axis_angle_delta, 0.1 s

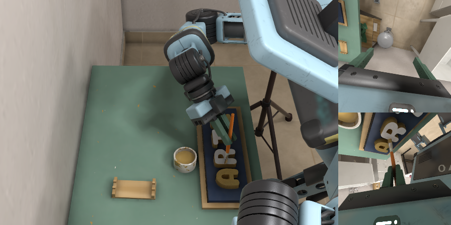R 343 21 134, -51 51 -69, -72 -70 1, 9. L 395 478 330, 0 0 -100, 0 100 0, 110. Base. Camera 525 749 1016, -3 -68 -73, -100 2 2

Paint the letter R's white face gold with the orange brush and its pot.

right position: -0.6 -1.0 -0.1; rotation: -0.04 -0.95 -0.30 0.3; gripper: 0.0
left position: 0.0 0.0 0.0
base: 0.0 0.0 0.0
